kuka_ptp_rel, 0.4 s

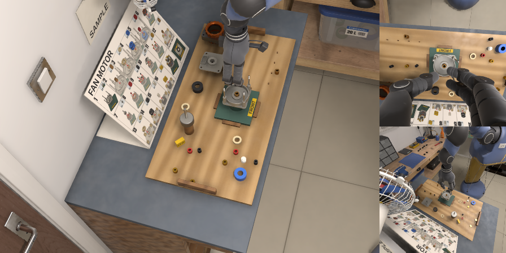R joints 1 124 -13 106 -70 30 57, 526 -740 186, 0 0 -100, 64 77 0, 15, tips 0 -20 177, 15 18 178, -15 18 178. Torso joints 572. Base. Camera 863 11 1330, -11 -49 -87, -92 37 -10

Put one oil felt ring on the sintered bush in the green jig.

PTP_REL {A1 0.06, A2 0.03, A3 0.04, A4 0.06, A5 -0.06, A6 0.01, A7 0.04}
GRIP(20.3)
SET_thumb({thumb_x 0.0, thumb_y -3.6, thumb_z 1.0})
SET_index({index_x 0.0, index_y 4.1, index_z 0.9})
SET_middle({middle_x 0.0, middle_y 2.8, middle_z 2.0})
